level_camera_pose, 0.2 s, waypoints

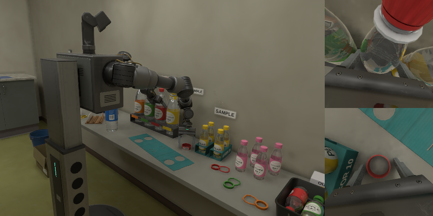R 180 610 1296, -2 93 -38, -100 0 6, 81. L 0 424 1612, 48 67 57, 77 0 -64, 93. Base. Camera 629, 1 27 96, 100 -4 0
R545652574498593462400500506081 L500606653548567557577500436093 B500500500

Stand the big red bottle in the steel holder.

R545652574497593463400500506061 L500606653549567556576499435106 B500500499
